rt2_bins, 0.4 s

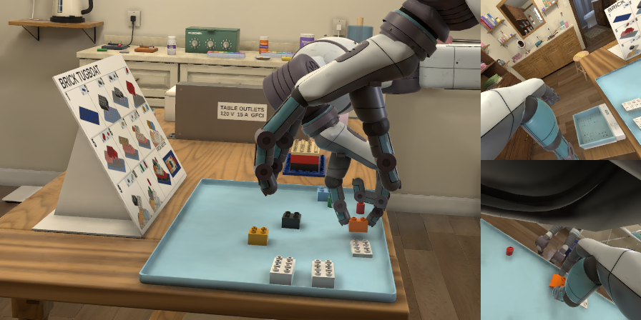R 589 110 43, -1 0 -100, -99 -16 1, 12, tips 21 35 153, 23 80 154, 9 54 86. L 582 542 215, 0 0 -100, -94 -33 0, 119, tips 22 14 152, 30 -130 154, 6 -130 154. Base. Camera 458 1436 438, 24 -94 -23, -97 -26 4

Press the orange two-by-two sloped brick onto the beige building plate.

0 141 95 157 128 129 58 255 128 128 128 128 128 128 128 128 124 128 128 128 128 128 128 0 128 128 128 128 128 128 128 128 128 128 128 128
